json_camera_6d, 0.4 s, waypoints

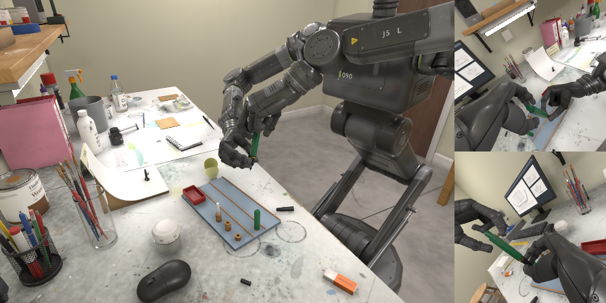R 60 22 722, 63 53 -56, -77 32 -56, 6, tips 15 35 124, 23 57 125, 6 56 125, -10 43 56, -22 42 51. L 72 -47 658, -6 75 65, 99 -4 14, 26, tips 15 -26 125, 24 -67 126, 6 -67 126, -10 -40 66, -22 -39 60. Base. Camera 511, -4 -88 -48
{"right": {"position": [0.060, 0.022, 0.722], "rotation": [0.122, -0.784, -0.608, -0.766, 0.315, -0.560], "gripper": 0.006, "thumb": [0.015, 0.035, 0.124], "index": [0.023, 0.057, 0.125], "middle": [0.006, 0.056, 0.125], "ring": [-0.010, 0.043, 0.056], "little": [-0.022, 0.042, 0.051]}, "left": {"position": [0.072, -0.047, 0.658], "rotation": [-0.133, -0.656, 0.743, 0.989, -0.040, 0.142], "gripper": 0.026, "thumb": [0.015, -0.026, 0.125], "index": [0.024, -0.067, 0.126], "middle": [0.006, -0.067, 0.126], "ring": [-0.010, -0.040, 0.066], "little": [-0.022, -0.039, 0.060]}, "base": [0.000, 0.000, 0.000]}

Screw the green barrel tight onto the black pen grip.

{"right": {"position": [0.059, 0.022, 0.723], "rotation": [0.123, -0.784, -0.609, -0.766, 0.315, -0.560], "gripper": 0.000, "thumb": [0.016, 0.051, 0.119], "index": [0.022, 0.050, 0.123], "middle": [0.005, 0.047, 0.121], "ring": [-0.011, 0.043, 0.056], "little": [-0.021, 0.041, 0.052]}, "left": {"position": [0.072, -0.048, 0.658], "rotation": [-0.820, -0.414, 0.396, 0.569, -0.509, 0.646], "gripper": 0.026, "thumb": [0.015, -0.026, 0.125], "index": [0.024, -0.067, 0.126], "middle": [0.006, -0.068, 0.126], "ring": [-0.010, -0.040, 0.066], "little": [-0.021, -0.039, 0.060]}, "base": [0.000, 0.000, 0.000]}
